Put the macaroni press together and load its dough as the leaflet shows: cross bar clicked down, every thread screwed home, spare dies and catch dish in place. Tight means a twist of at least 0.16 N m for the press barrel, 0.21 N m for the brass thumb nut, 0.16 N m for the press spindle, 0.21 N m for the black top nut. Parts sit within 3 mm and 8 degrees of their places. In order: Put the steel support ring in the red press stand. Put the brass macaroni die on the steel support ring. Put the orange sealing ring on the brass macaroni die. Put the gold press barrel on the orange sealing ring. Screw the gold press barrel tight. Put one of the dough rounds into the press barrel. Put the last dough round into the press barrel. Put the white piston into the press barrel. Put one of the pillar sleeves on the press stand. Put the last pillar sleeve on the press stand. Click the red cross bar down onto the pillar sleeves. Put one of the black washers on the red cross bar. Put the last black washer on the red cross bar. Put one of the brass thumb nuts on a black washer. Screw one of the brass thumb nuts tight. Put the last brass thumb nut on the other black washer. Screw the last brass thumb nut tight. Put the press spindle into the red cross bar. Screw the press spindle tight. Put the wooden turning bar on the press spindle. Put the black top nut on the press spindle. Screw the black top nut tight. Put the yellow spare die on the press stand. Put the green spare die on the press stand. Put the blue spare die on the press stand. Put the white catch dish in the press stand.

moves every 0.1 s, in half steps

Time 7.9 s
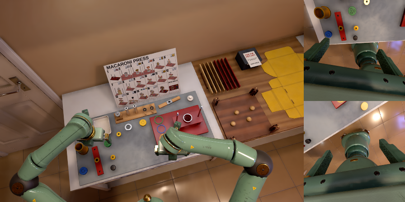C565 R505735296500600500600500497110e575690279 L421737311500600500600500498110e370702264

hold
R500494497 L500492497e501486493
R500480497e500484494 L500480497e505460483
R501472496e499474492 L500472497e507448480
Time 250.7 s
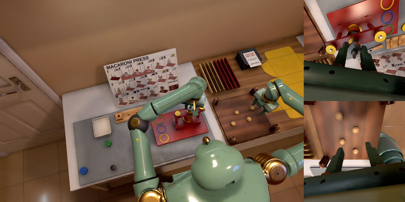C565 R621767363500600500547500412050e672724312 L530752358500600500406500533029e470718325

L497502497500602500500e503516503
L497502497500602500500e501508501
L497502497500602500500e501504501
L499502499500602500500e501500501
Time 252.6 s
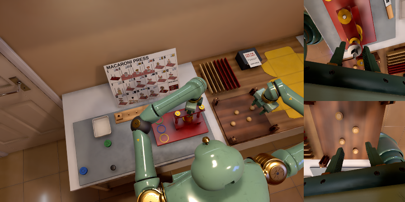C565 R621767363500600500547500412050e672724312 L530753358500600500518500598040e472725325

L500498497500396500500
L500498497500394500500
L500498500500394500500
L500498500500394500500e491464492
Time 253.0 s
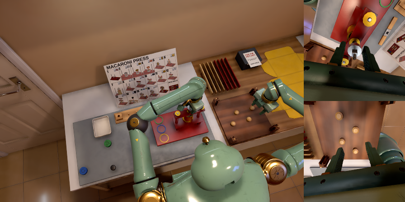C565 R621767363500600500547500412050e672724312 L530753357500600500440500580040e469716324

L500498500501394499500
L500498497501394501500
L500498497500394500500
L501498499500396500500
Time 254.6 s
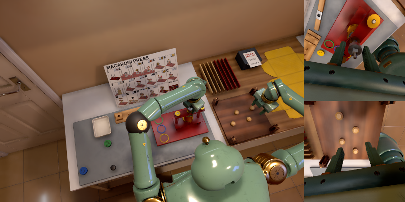C565 R621767363500600500547500412050e672724312 L530753357500600500571500429040e474687314

L500498497500396500500e500500500
L500498500500394500500e501498499
L500500500500394500500e501498499
L500500500501394499500e499498499
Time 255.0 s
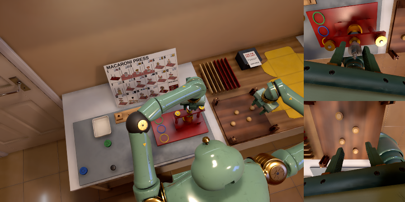C565 R621767363500600500547500412050e672724312 L531753357500600500600500503040e474687314

L499500499501394499500e497500500
L499498499500394500500e497502500
L501498499500394500500e505494497
L501500499500400500477
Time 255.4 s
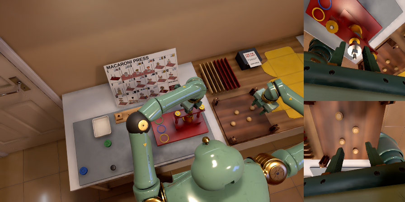C565 R621767363500600500547500412050e672724312 L530753357500600500566500575040e474686314

L499498499500432500500
L499498499501470499500
L499498499501496499500
L499498499500516500500
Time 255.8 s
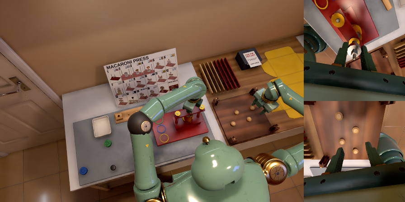C565 R621767363500600500547500412050e672724312 L531753357500600500550500586029e476683312

L499498499500554500500
L499498499500590500500
L499498499500606500500
L499498499500608500500
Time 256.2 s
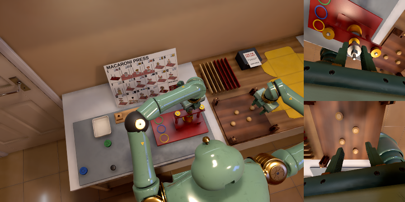C565 R621767363500600500547500412050e672724312 L531753357500600500593500536029e472690316

L497500497499606501500
L497500497499606501500
L497500497499606501500
L497500497499606501500
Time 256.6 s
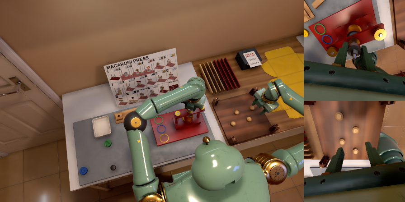C565 R621767363500600500547500412050e672724312 L531753358500600501590500456029e469700320

L497500497499608501500
L497500497499606501500
L497500497500606500500
L497500497500606500500
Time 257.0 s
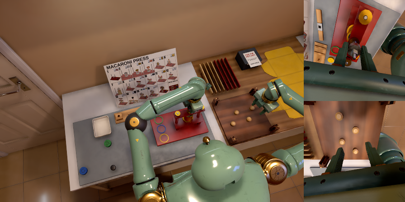C565 R621767363500600500547500412050e672724312 L531753358500600501529500404029e468709323

L497500497500606500500e504548511
L497500497500608500500
L497500497500608500500
L497500497500606500500
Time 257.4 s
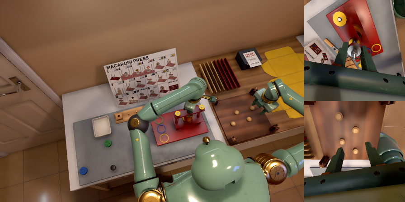C565 R621767363500600500547500412050e672724312 L530753358500600501449501414029e470719325

L497500497500606500500e503514503
L497500497500606500500e500498500
L497500500499606501500e499498499
L497500500500606500500e500500500
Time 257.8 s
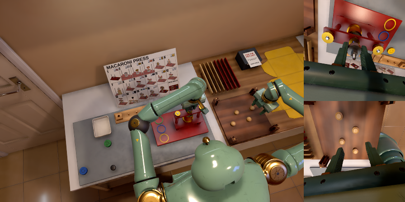C565 R621767363500600500547500412050e672724312 L530753358500600500402501478029e470721325

L499500499500608500500e500500500
L499500499500608500500e500500500
L499500499500606500500e501500501
L499500499500606500500e501500501
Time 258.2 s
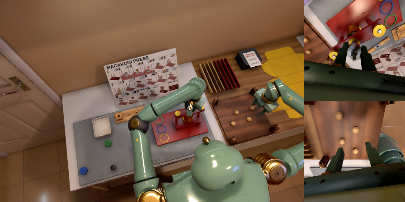C565 R621767363500600500547500412050e672724312 L530753358500600500418500557029e470721325

L499500499500606500500e501500501
L499500499500606500500e501500501
L499500499500608500500e500500500
L500500497500608500500
